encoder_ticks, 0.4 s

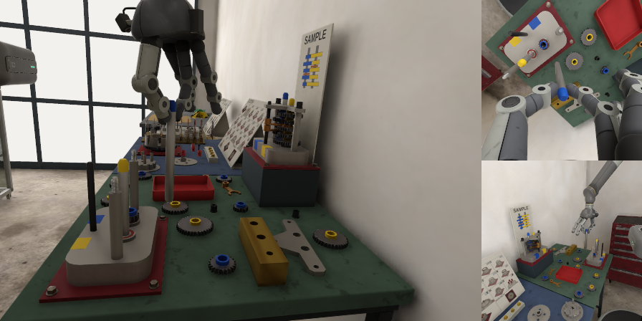R joints 64 19 35 126 -21 43 -74, 431 -205 253, 7 5 -100, 75 65 8, 9, tips 0 -17 175, 30 94 176, 0 15 177, -30 99 175. Torso joints 886. Base. Camera 356 -711 300, 37 89 -25, 93 -37 8
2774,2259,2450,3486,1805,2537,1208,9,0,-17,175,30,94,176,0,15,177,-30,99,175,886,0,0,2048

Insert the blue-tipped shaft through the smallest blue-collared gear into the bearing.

2787,2246,2454,3504,1817,2530,1196,0,0,4,165,30,94,176,0,-19,159,-30,99,175,886,0,0,2048
